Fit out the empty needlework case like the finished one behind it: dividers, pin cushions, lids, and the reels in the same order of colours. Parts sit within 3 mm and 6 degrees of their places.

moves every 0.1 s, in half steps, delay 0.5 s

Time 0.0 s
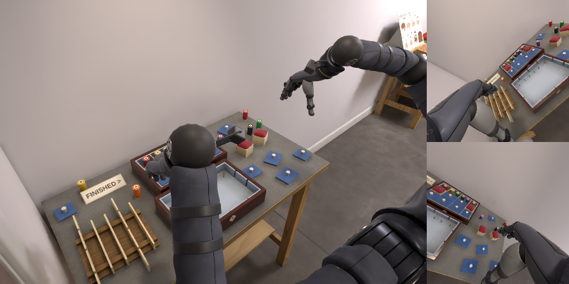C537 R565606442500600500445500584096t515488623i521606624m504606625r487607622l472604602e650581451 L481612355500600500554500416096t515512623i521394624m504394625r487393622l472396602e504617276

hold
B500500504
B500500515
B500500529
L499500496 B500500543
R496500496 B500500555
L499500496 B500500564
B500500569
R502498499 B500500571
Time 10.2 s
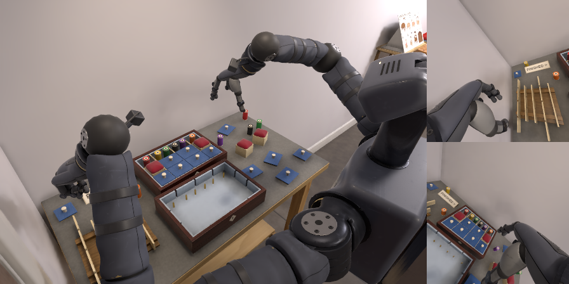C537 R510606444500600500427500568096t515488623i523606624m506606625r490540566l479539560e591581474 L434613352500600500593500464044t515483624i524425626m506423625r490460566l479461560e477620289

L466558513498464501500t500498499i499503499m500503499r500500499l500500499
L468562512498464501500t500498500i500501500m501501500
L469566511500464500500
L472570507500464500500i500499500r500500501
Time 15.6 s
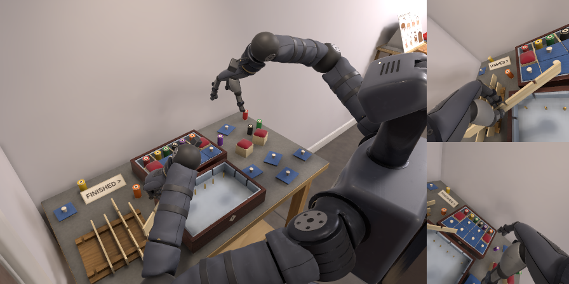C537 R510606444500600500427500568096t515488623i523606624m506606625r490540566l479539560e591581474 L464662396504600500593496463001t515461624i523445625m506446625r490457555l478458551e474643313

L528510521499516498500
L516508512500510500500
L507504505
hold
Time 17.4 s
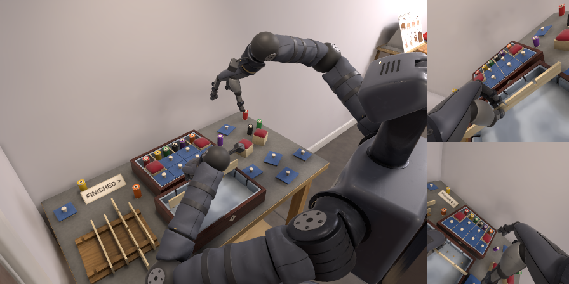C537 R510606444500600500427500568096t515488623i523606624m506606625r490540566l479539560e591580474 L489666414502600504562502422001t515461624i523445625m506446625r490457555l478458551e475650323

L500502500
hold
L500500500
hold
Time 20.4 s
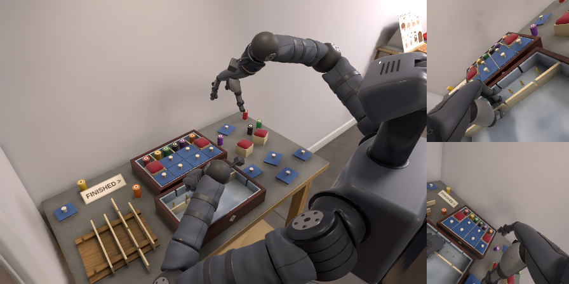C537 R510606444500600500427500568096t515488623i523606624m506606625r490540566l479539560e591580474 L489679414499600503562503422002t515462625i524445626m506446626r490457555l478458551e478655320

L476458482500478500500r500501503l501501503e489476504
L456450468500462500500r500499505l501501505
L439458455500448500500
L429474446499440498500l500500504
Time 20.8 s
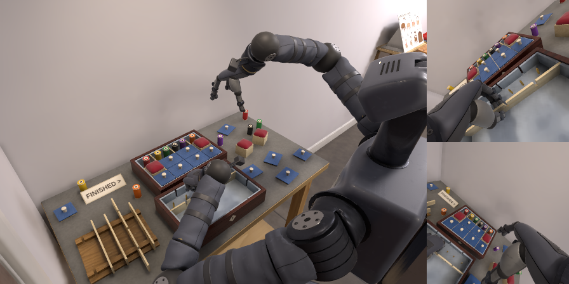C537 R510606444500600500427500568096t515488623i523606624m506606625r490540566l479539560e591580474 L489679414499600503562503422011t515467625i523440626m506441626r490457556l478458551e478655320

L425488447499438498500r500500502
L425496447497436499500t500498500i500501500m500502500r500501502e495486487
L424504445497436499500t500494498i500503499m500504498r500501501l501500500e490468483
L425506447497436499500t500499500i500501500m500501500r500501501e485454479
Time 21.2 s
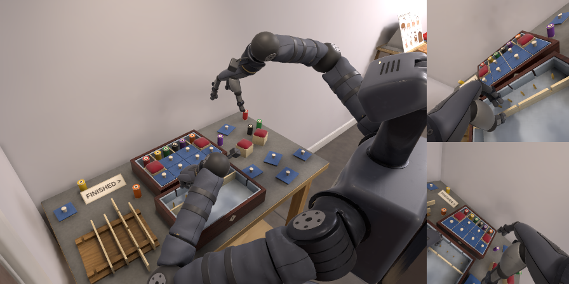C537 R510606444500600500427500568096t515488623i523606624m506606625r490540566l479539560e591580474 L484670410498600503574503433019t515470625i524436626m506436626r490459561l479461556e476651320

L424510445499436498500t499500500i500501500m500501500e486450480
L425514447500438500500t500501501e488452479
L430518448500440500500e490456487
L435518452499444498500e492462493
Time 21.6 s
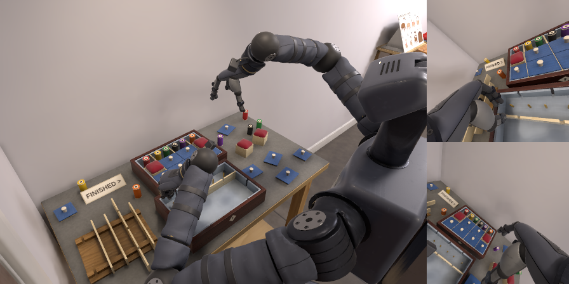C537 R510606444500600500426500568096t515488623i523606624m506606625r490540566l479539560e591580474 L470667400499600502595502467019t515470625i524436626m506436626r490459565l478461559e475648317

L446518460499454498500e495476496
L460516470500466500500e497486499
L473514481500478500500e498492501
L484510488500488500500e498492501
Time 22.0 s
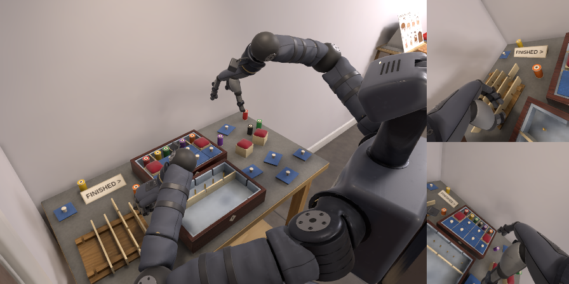C537 R510606444500600500427500568096t515488623i523606624m506606625r490540566l479539560e591580474 L451669386499600501598501522015t515468624i524438625m506438625r490460566l479461559e472638312

L495506496500494500500
L499502498
hold
hold
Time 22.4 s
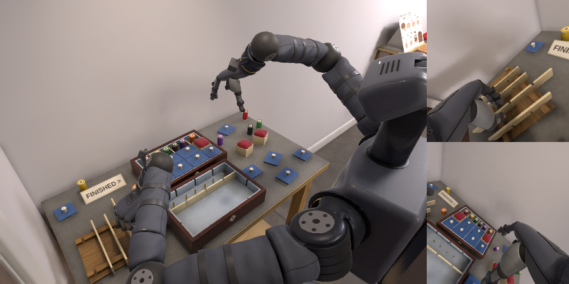C537 R510606444500600500427500568096t515488623i523606624m506606625r490540566l479539560e591580474 L439673377500600500584500554014t515468625i524438625m506438625r490460566l479461559e471632311

hold
L500510500
L499522498
L499534498
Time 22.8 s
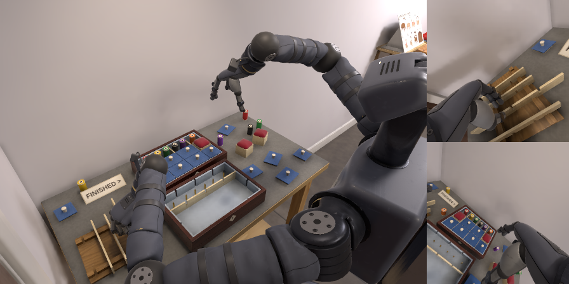C537 R510606444500600500427500568096t515488623i523606624m506606625r490540566l479539560e591580474 L437675376500600500580499560014t515468625i524438625m506438625r490460566l479461559e471631311

L500538500t500495500i500504500m500504500
L500530500t500494500i500505500m500505500
L502520499t500494500i500505500m500505500
Lt500495500i500505500m500505500
L500502500t500495500i500505500m500505500
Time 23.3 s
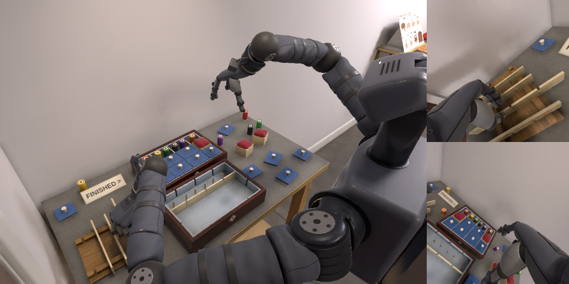C537 R510606444500600500427500568096t515488623i523606624m506606625r490540566l479539560e591580474 L437676376500600500580500559014t515468625i524438625m506438625r490460566l479461559e471632311

Lt500498500i500503500m500501500
Lt500493497i499502499m500502498r500500499
Lt501488495i499503498m499504497r500500497l500500498
Lt501486495i499505498m499505497
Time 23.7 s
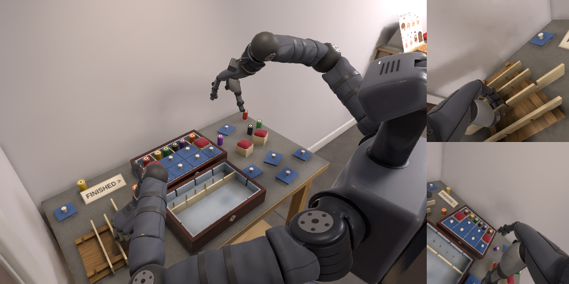C537 R510606444500600500427500568096t515488623i523606624m506606625r490540566l479539560e591580474 L436683375500600500580499559006t515463625i524442625m506442625r490460566l479461559e472634311

Lr500500497l501500497
Li499506498r500500497
L500496500m500506497r500500497l501500498
L500486500r500500497l500500498
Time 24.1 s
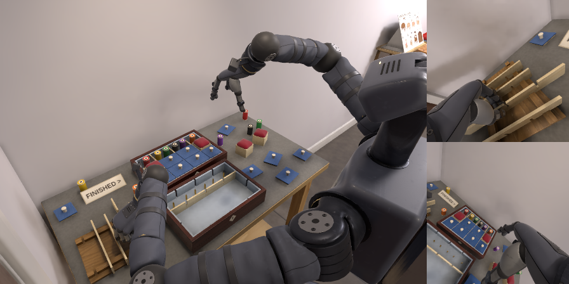C537 R510606444500600500427500568096t515488623i523606624m506606625r490540566l479539560e591580474 L436684375500600500580500559002t515462625i524445626m507445626r490460566l479461559e472635311

L500470500
L503454501r500500497l500500498
L509440504500504500500
L530434512498520501500e495470496
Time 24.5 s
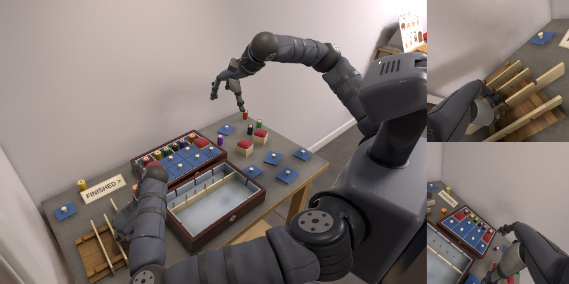C537 R510606444500600500427500568096t515488623i523606624m506606625r490540566l479539560e591580474 L436684375500600500580500559001t515460624i524445626m506445625r490460563l479461557e472635311

L555434523501538502500r499499499l500499499e496456489
L576448532501552502500e498464485
L588466536500560500500e500482488
L592480539500562500500t502488496r500499499l500499499e500494493
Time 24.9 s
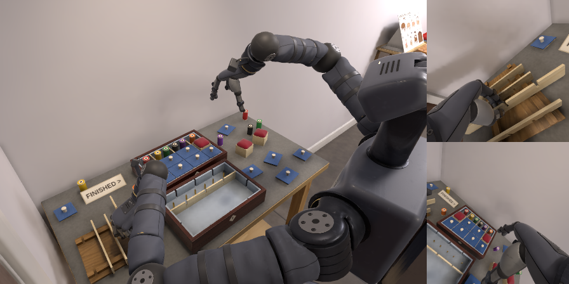C537 R510606444500600500427500568096t515488623i523606624m506606625r490540566l479539560e591580474 L437678375500600500580500559000t515460624i524445626m506445625r491460559l479461554e471633311

L592488539502562499500e500492496
L592496539502564499500
L592500539502564499500m500505498r500498499l500499499
L593502541502562499500
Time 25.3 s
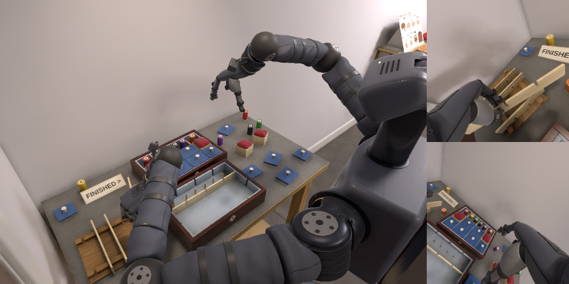C537 R510606444500600500427500568096t515488623i523606624m506606625r490540566l479539560e591580474 L447665380499600501593501537000t515460624i524445626m506445625r490460558l479460552e470625309

L590506540502562499500
L584510537502558499500
L577512534502552499500
L564512527501544497500
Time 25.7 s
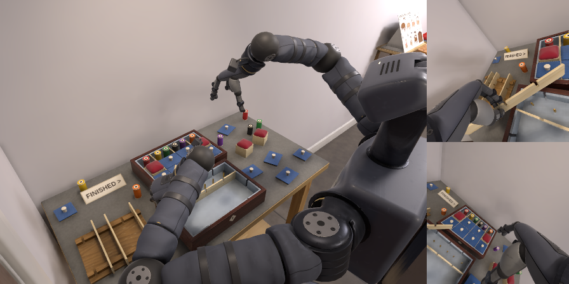C537 R510606444500600500427500568096t515488623i523606624m506606625r490540566l479539560e591581474 L465662388499600501600501496000t515460625i524445626m506445625r490459557l478459552e470624308

L547512521501534497500
L530512512502522499500
L517510506502512499500
L508506502
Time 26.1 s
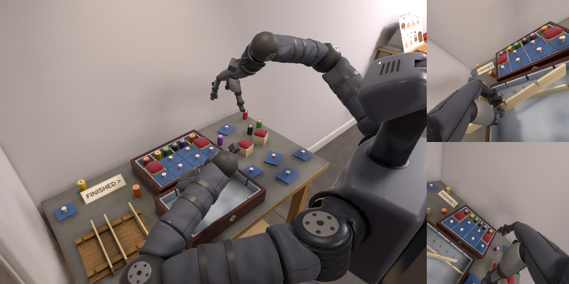C537 R510606444500600500427500568096t515488623i523606624m506606625r490540566l479539560e591581474 L487663397500600502584501446001t515460624i524445626m507445625r490457556l478458551e470626312

hold
hold
hold
hold
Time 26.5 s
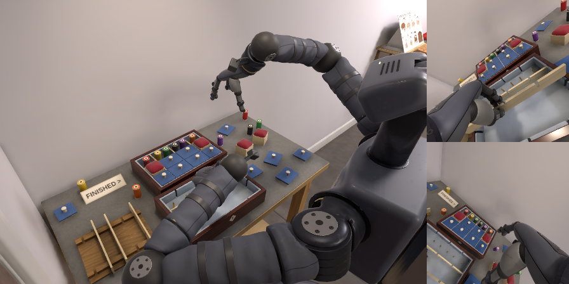C537 R510606444500600500427500568096t515488623i523606624m506606625r490540566l479539560e591581474 L499666402501600503567501426001t515460624i524445626m507445625r490457556l478458551e470628315

L499506498505498501500
L501512497509496504500
L501514497508498502500
L499514498
L500512500
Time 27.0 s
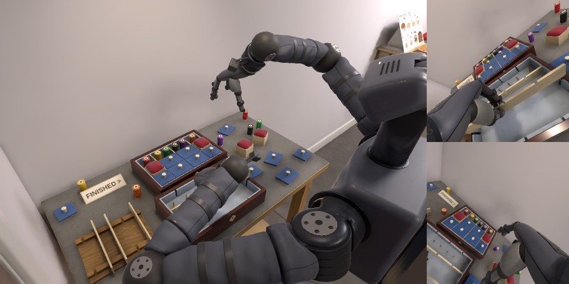C537 R510606444500600500427500568096t515488623i523606624m506606625r490540566l479539560e591581474 L500666402502600503566501424001t515460624i524445626m507445625r490457556l478458551e470629315

L500508500
hold
hold
hold
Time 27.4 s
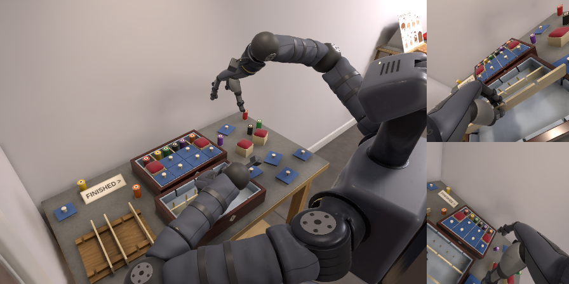C537 R510606444500600500427500568096t515488623i523606624m506606625r490540566l479539560e591581474 L500668402500600508567506426001t515460624i524445626m507445625r490457556l478458551e471631313

hold
L500500500t502488496i498507497
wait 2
L498500497
L494502494
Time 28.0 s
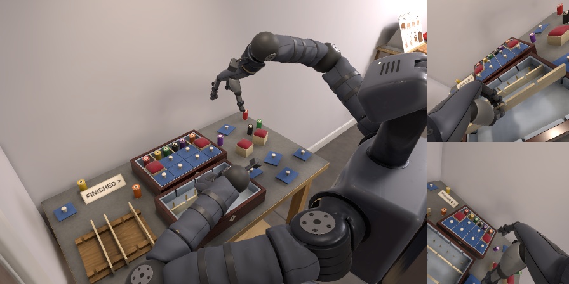C537 R510606444500600500427500568096t515488623i523606624m506606625r490540566l479539560e591581474 L499670402500600508567506426001t515460624i524445626m507445625r490457556l478458551e471632312

L496504498501500502500
L500506500498500504500
L503508501496500505500
L501508502
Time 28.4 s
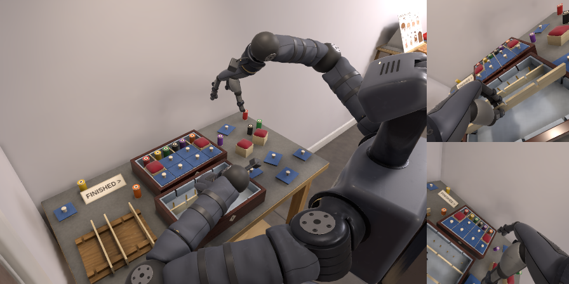C537 R510606444500600500427500568096t515488623i523606624m506606625r490540566l479539560e591581474 L499670402500600508567506426000t515460625i524445625m507445625r490457556l478458551e471632312

L503514501
L503520501
L501524502
L500526500
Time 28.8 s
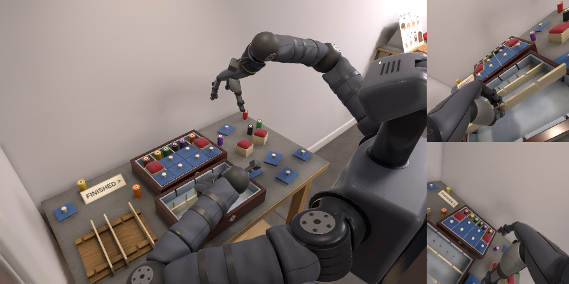C537 R510606444500600500427500568096t515488623i523606624m506606625r490540566l479539560e591581474 L499671401499600508566506426001t516461625i524445625m507445625r490457556l478458551e471632311

L500522500
L500514500
L502508499
hold
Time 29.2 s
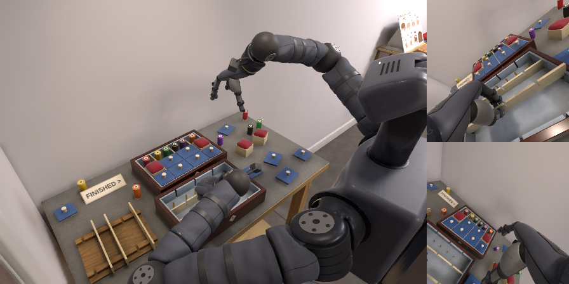C537 R510606444500600500427500568096t515488623i523606624m506606625r490540566l479539560e591581474 L499675402498600507566506426000t516461625i524445625m507445625r490457556l478458551e471634312

L500502500
hold
hold
L500500500498498501500t501491497i499504498m499504498
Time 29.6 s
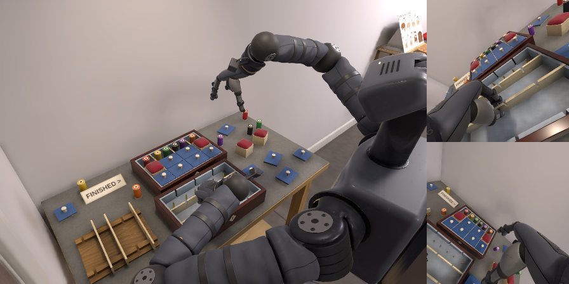C537 R510606444500600500426500568096t515488623i523606624m506606625r490540566l479539560e591581474 L499679402498600507566506426000t516461625i524445625m507445625r490457556l478458551e472636312

Lt500497499i500502499m500501499
Lt500501500i500499500m500499500
Lt500502500i500498500m500498500
Lt500503500i500497500m500497500
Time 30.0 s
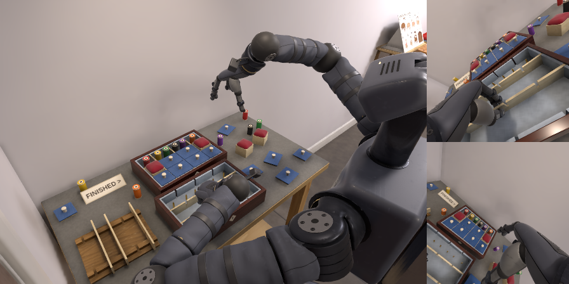C537 R510606444500600500427500568096t515488623i523606624m506606625r490540566l479539560e591581474 L499679402498600507566507426000t516460625i524445625m507445625r490457556l478458551e472636312

L500496500t500504500i500496500m500496500
L500484500t500508500i500494500m500494500r500500503l500502504
L497472499500498500500t500506500i500495500r500501504l500501503
L487460494500492500500r500502507l501502506
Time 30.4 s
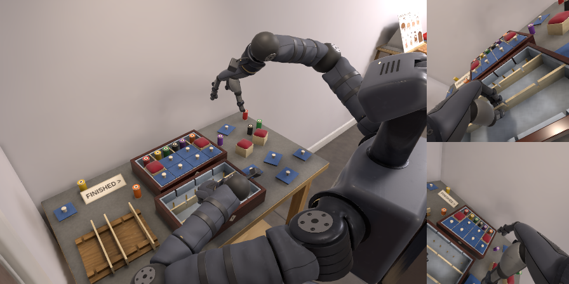C537 R510606444500600500427500568096t515488623i523606624m506606625r490540566l479539560e591581474 L499679402497600506567506426003t515462625i524444625m507444625r490457556l478458551e472637313

L470454488500484500500r500501504l501500503
L442460476499470498500i500499500r499499503l500500503
L418472467499458498500r500500502l500500502e502470468
L407482459497452499500r500500502
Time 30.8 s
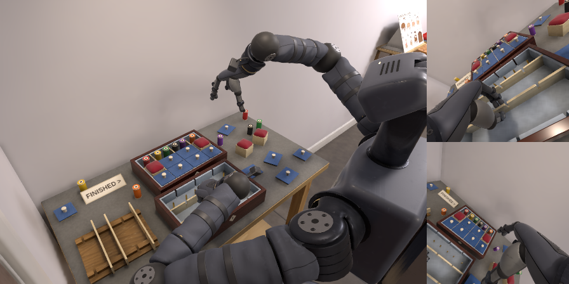C537 R510606444500600500427500568096t515488623i523606624m506606625r490540566l479539560e591581474 L499677402497600506567506426014t515468625i524439625m507438625r490457558l478459553e472636313

L404486459497450499500t500499500r500502503l501501502
L402492460499450498500t500494499i499502500m499502500r500501501l501501501
L402496460499450498500t500498500i500502500r500501501
L402498460497450499500t500496499i500501500m500502499
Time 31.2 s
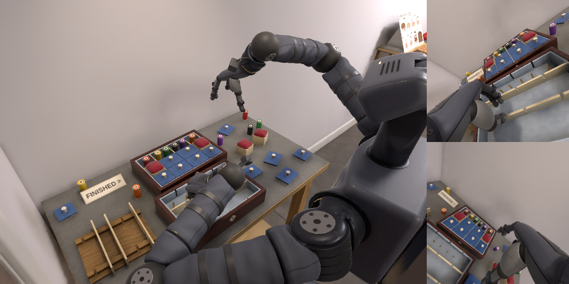C537 R510606444500600500427500568096t515488623i523606624m506606625r490540566l479539560e591581474 L489669398497600505579505439018t515470625i524436625m507436625r490458563l478460557e471631310

L401502458497450499500t500502500i500501500m500501500
L401504458499450498500e501494497
L402506460499450498500m500499500e498494501
L403508461500450500500e496500514
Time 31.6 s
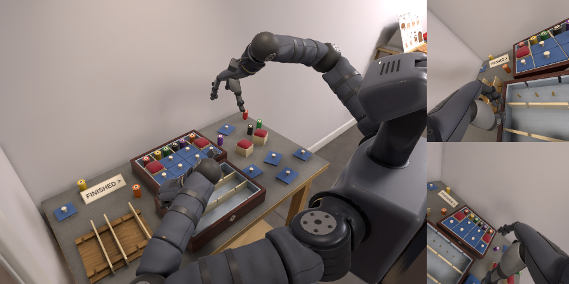C537 R510606444500600500427500568096t515488623i523606624m506606625r490540566l479539560e591580474 L471666390497600503595504468017t515469624i524436625m507437625r490460566l479461559e472627303

L406512462500450500500e495506519
L412516464500454500500e494504522
L421516467500460500500
L438518473500468500500
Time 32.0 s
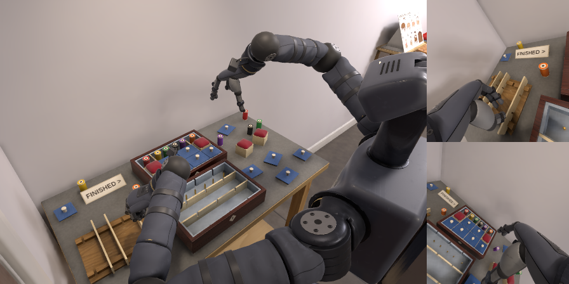C537 R510606444500600500427500568096t515488623i523606624m506606625r490540566l479539560e591580474 L446667379498600501599501511014t515468624i523438625m506439625r490460566l479461559e473627301

L454520481500476500500
L472518488500486500500
L487516494500494500500
hold
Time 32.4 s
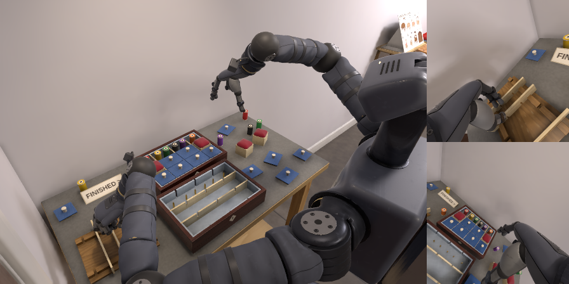C537 R510606444500600500427500568096t515488623i523606624m506606625r490540566l479539560e591580474 L426670371500600500589500545015t515469624i523438625m506438625r490460566l479461559e472627304

L500502500
L501500502
hold
hold
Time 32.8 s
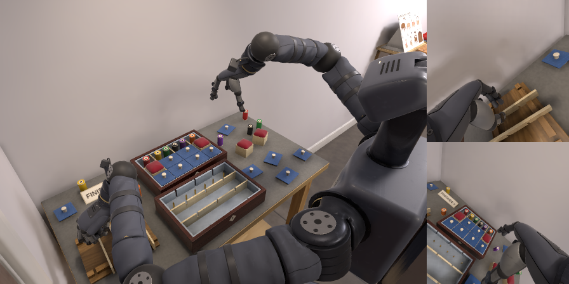C537 R510606444500600500427500568096t515488623i523606624m506606625r490540566l479539560e591580474 L418673367500600500581499558015t515469624i523438625m506438625r490460566l479461559e471628308

hold
L499510498
L499522498
L500532500
L498536501t500496500i500503500m500503500
L500530500i500504500m500504500
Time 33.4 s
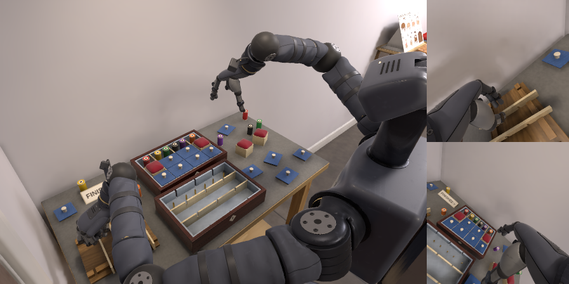C537 R510606444500600500427500568096t515488623i523606624m506606625r490540566l479539560e591580474 L417675367500600500581500559015t515469624i523438625m506438625r490460566l479461559e471629308

L500518500t500496500i500504500m500504500
L500508500t500496500i500505500m500504500
Lt500496500i500505500m500504500
Lt500496500i500505500m500504500
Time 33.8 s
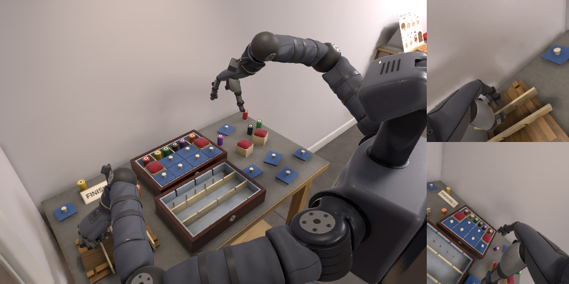C537 R510606444500600500427500568096t515488623i523606624m506606625r490540566l479539560e591580474 L417679367500600500581500559015t515469624i523438625m506438625r490460566l479461559e471631308

Lt500501500i500501500m500504500
Lt500499499i500501499m500499500
Lt500494498i499503499m500501499
Lt501489497i499505499m500502499r500500497l500499498
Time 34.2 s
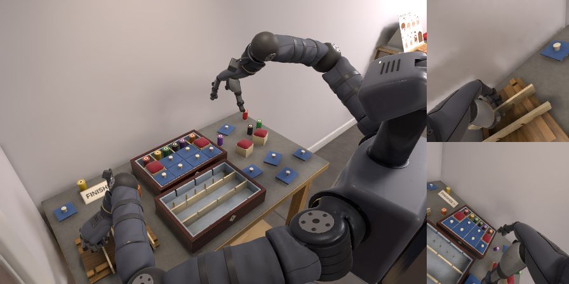C537 R510606444500600500427500568096t515488623i523606624m506606625r490540566l479539560e591580474 L417684367500600500581500559005t515463624i524444625m506443625r490460566l479461559e472632308

Lt501487496i499506498m500505498l501500497
L502498499i499507497r500500497l501500497
L500486500m499505497r500500497l501500498
L500472500r500500497l500500498
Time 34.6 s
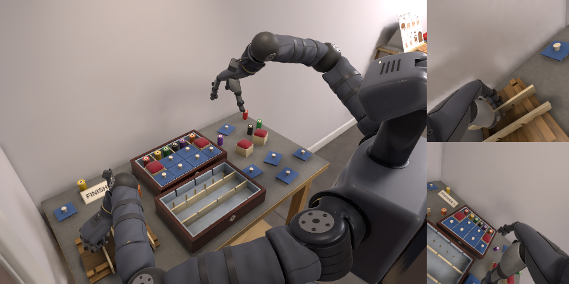C537 R510606444500600500427500568096t515488623i523606624m506606625r490540566l479539560e591580474 L417684367500600500581500559003t515464624i524446625m506445625r490460566l479461559e472632308

L503454501500502500500r500500497l500500498
L509442504500508500500e496472493
L524438514500526500500m500505498r500499497l500499498
L544442523500546500500
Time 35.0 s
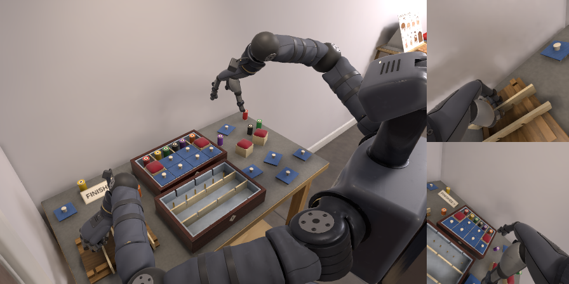C537 R510606444500600500427500568096t515488623i523606624m506606625r490540566l479539560e591580474 L417683367500600500581500559001t515461624i524446626m507445625r490460563l479461556e472632308

L554454529502556499500
L557466530502562499500i498506498r500499499l500499499
L558476531502564499500
L558482531502562499500
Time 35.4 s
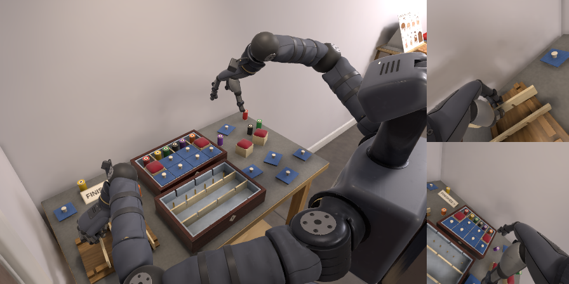C537 R510606444500600500427500568096t515488623i523606624m506606625r490540566l479539560e591581474 L418673368500600500584500554001t515461624i524446625m506445625r490460559l479461554e471629307

L558486531501562497500r499499499l500499499
L558488531501564497500
L559490530501564497500
L560492532501562497500e507488484
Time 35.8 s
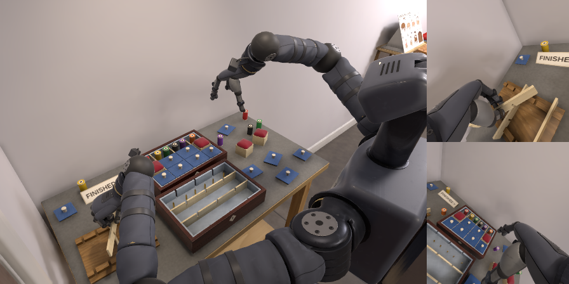C537 R510606444500600500426500568096t515488623i523606624m506606625r490540566l479539560e591581474 L428664373500600501598499520001t515461624i524446625m507445625r490459557l479460552e473625300

L558492531501562497500
L558494531502564499500
L558496531501564497500
L558496531501562497500
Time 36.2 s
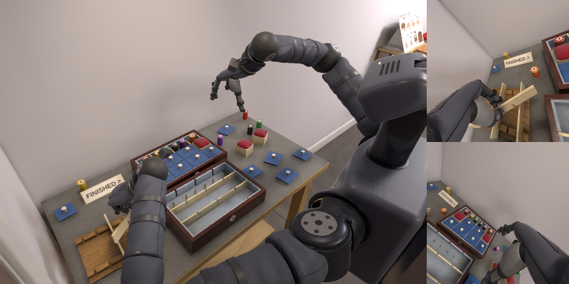C537 R510606444500600500426500568096t515488623i523606624m506606625r490540566l479539560e591581474 L443661381502600500594498466001t515461624i524446626m507445625r490458556l478458551e475623293

L556498532499562498500
L559502533499564498500
L559502533499564498500
L558502531499564498500
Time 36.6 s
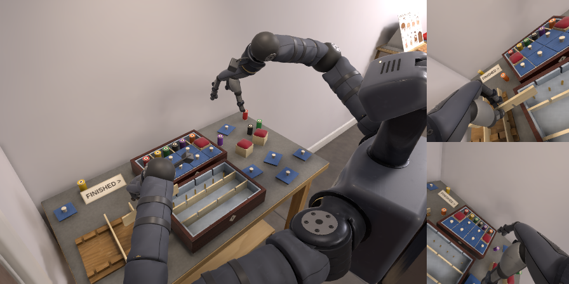C537 R510606444500600500427500568096t515488623i523606624m506606625r490540566l479539560e591580474 L456659388503600499567497426001t515461624i524446626m507445625r490458556l478458551e477622290

L558502531499562498500
L559504533499562498500e484506549
L559506533499564498500
L558508531499564498500
